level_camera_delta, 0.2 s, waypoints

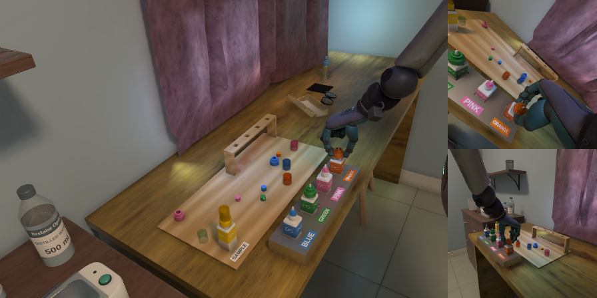R 261 532 776, 0 100 0, -87 0 50, 22, tips 15 26 125, 24 63 126, 6 64 126, -10 41 66, -21 39 60. Base. Camera 635, -5 54 84, 100 9 0

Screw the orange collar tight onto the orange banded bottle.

R500500500500500500484t501516496i499495498m500495498r500500497l501500497 B500500500
